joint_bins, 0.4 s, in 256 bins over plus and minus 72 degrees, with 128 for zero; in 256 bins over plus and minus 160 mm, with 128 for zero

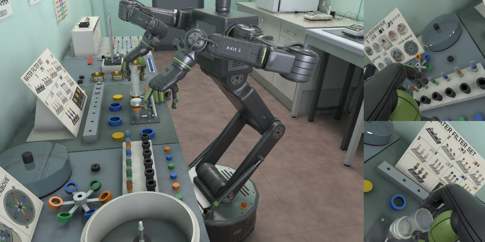R joints 102 22 -96 123 64 -100 116, 411 -40 978, 1 -1 -100, 96 -27 1, 34, tips 15 21 124, 22 70 126, 4 69 125, -12 64 121, -28 65 109. L joints 98 83 -86 121 74 -71 40, 443 353 1014, 0 0 -100, -100 1 0, 62, tips 15 -8 124, 24 -85 126, 6 -86 125, -10 -40 66, -22 -39 59. Torso joints 390. Base. Camera 747 1131 1409, -38 -80 -47, -90 43 1

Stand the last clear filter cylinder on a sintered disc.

128 127 128 128 128 128 129 50 128 128 128 128 128 128 128 128 128 128 128 128 128 128 128 128 128 128 128 128 128 128 165 128 128 128 128 128 128 128 128 128 128 128 128 128 128 128 128 128 128 128
